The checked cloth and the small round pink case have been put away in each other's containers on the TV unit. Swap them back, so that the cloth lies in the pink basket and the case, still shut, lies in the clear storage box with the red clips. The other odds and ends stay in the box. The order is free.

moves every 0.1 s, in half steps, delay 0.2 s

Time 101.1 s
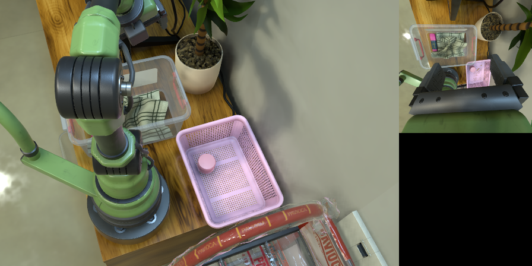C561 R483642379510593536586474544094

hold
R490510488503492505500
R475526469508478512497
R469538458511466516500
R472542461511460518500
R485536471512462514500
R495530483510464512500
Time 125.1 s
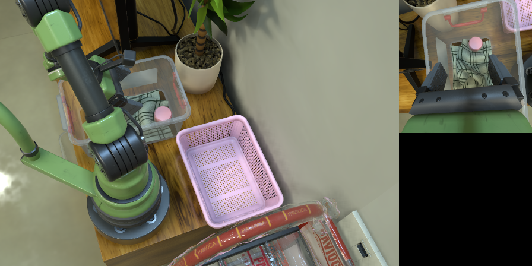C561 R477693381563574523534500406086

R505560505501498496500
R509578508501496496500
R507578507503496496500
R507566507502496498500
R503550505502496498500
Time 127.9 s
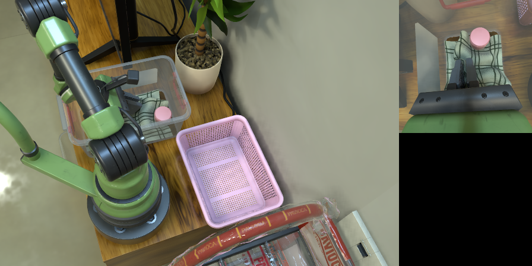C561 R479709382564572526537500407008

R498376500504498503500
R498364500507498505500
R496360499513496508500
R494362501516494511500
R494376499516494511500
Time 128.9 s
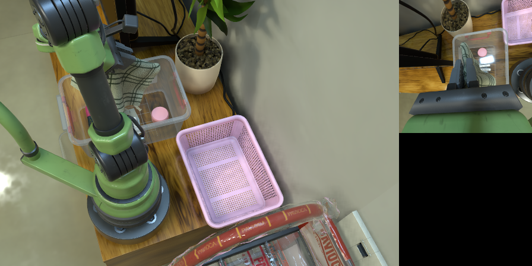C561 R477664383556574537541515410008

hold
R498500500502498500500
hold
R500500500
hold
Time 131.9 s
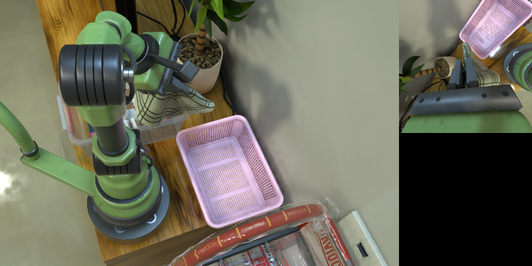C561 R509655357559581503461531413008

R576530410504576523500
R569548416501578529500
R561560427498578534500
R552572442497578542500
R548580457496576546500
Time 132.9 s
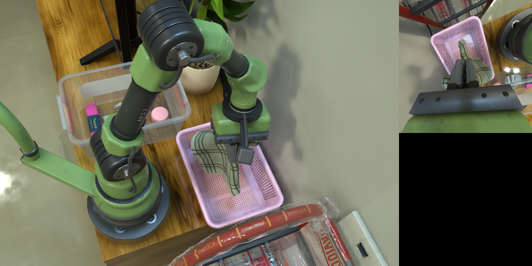C561 R533679334495595469401492493008

R503634496
R501622496
R499606496502502500500
R498584498
R498562498
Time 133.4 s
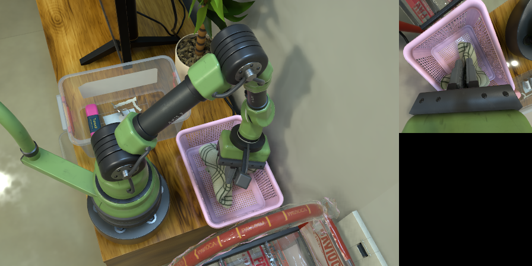C561 R534705333487594469401487502008

R498538500
hold
hold
hold
hold
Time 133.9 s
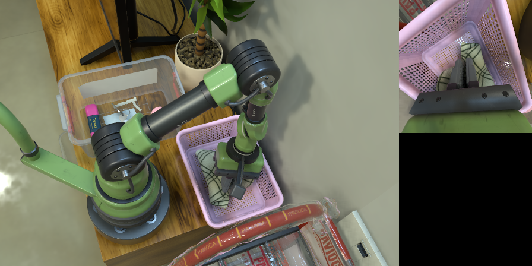C561 R534713333487594469401487502008

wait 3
R500500500500500500540
R500500500500500500540
R500500500500500500537
hold
hold
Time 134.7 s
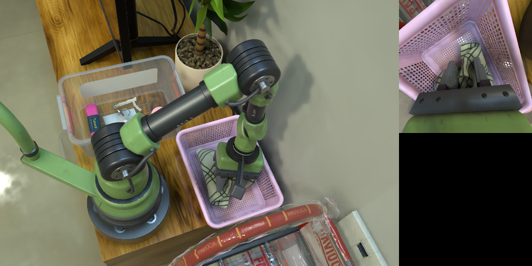C561 R534713333487594469401487502050

hold
R500486500502500502500
R500460502503502505500
R499430504505502505508
R497406508507502507500
R493392507507502507519
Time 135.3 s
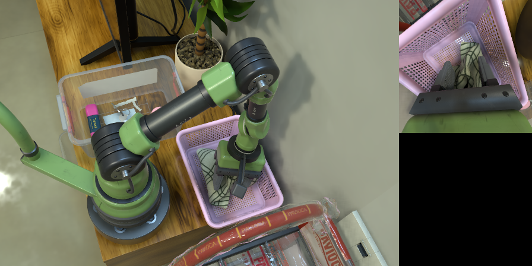C561 R534708333485594471401485503057

R487388504505502507500
R484396501503502505518
R484410499
R486434500502500502500
hold
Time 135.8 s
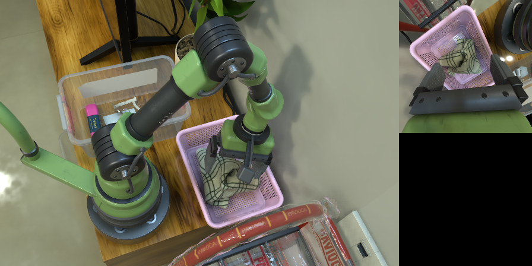C561 R532687334482595474402482503094

R496484499
hold
hold
hold
hold
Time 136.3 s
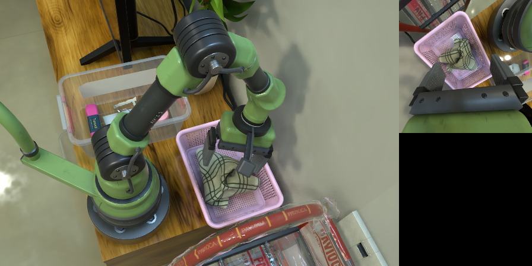C561 R530682333481595475402481503094

hold
hold
hold
hold
hold
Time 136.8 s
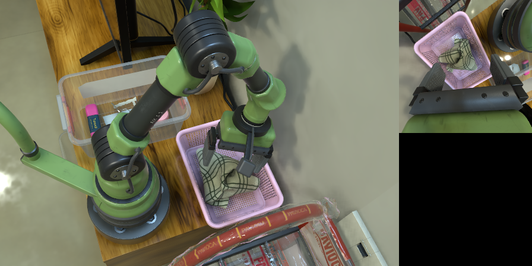C561 R531682333481595475402481503094

hold
hold
hold
hold
hold
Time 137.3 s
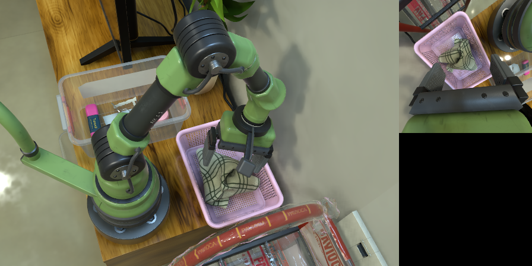C561 R531682333481595475402481503094

done
